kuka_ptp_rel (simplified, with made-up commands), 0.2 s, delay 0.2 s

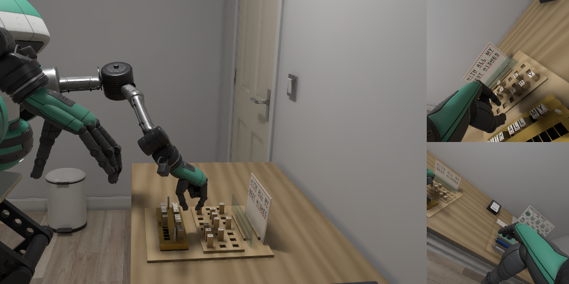R joints -35 70 87 117 90 -98 7, 338 -480 339, 0 0 -100, 100 0 0, 96, tips 15 -12 123, 21 106 124, 4 106 125, -13 107 122, -28 104 102. L joints 105 8 -112 86 59 -77 86, 557 -18 84, -1 22 -98, -100 -7 -1, 8, tips 15 -31 124, 16 -64 126, 7 -43 72, -10 -41 64, -22 -40 57. Torso joints 240. Base. Camera 470 -1180 579, 11 96 -26, 99 -11 4

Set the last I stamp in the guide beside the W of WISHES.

R: PTP_REL {A1 -0.05, A2 -0.01, A3 -0.07, A4 0.06, A5 -0.04, A6 0.07, A7 0.05}
L: PTP_REL {A1 -2.84, A2 0.48, A3 0.81, A4 -4.95, A5 -0.29, A6 6.24, A7 -1.39}
L: GRIP(8.2)
L: SET_middle({middle_x -1.0, middle_y 0.1, middle_z 1.4})
L: SET_ring({ring_x 0.0, ring_y 1.0, ring_z 0.2})
L: SET_little({little_x -0.3, little_y 0.0, little_z 1.6})
